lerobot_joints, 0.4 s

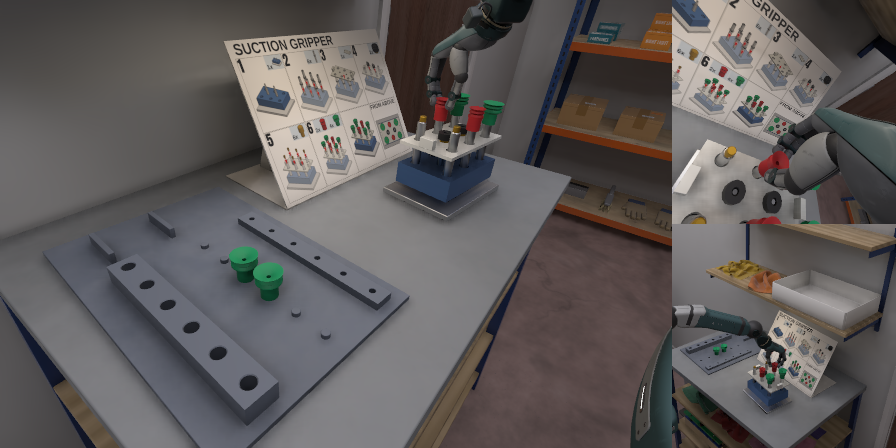R joints 19 12 100 32 0, 593 -165 179, -2 1 -100, 95 -32 -2, 20, tips 16 27 124, 24 62 126, 7 63 126. Torso joints 480. Base. Camera 224 507 365, 57 -62 -54, -71 -70 5
{"j1.pos": 18.7, "j2.pos": 11.6, "j3.pos": 100.4, "j4.pos": 32.1, "j5.pos": 0.2, "grip.pos": 21, "thumb_x.pos": 16.2, "thumb_y.pos": 27.1, "thumb_z.pos": 124.5, "index_x.pos": 23.7, "index_y.pos": 62.3, "index_z.pos": 125.7, "middle_x.pos": 6.7, "middle_y.pos": 62.7, "middle_z.pos": 126.2, "t1.pos": 480.0, "forward.pos": 0.0, "left.pos": 0.0, "turn_left.pos": 0.0}

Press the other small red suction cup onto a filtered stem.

{"j1.pos": 18.7, "j2.pos": 11.6, "j3.pos": 100.2, "j4.pos": 32.3, "j5.pos": 0.2, "grip.pos": 57, "thumb_x.pos": 15.2, "thumb_y.pos": 9.1, "thumb_z.pos": 124.2, "index_x.pos": 23.1, "index_y.pos": 81.6, "index_z.pos": 125.4, "middle_x.pos": 6.2, "middle_y.pos": 83.7, "middle_z.pos": 124.9, "t1.pos": 480.1, "forward.pos": 0.0, "left.pos": 0.0, "turn_left.pos": 0.0}
